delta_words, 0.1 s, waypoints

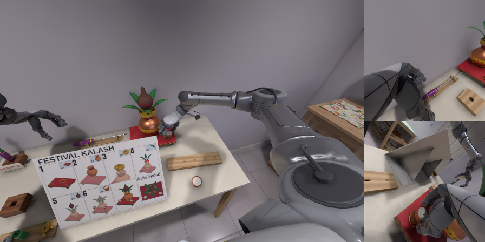R -76 590 548, -23 97 11, -79 -12 -60, 40, tips 14 22 134, 25 77 135, 7 79 136, -12 72 131. L -589 473 455, 39 92 -5, 7 -8 -99, 79, tips 11 -3 134, 25 -98 136, 6 -99 135, -12 -99 131. Base. Head -26 42. Camera 1398, 0 67 74, 100 0 0

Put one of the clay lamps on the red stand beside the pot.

R right 1 down 2 tipaway 0 close 14t500514497i499493498m500495499r500501500 L right 1 tipaway 0 close 1t500500500i500500500m500500500r500500500 B500500500 E501500
